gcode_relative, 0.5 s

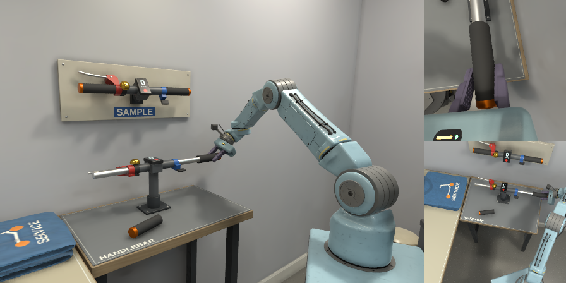R 607 -307 164, 51 62 -60, 85 -47 25, 30. Base. Camera 182 775 410, 35 -92 -16, -93 -36 2

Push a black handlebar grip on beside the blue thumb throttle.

G91 G1 X16.5 Y29.8 Z-0.1 A0.0 B0.0 C0.0 S0.0
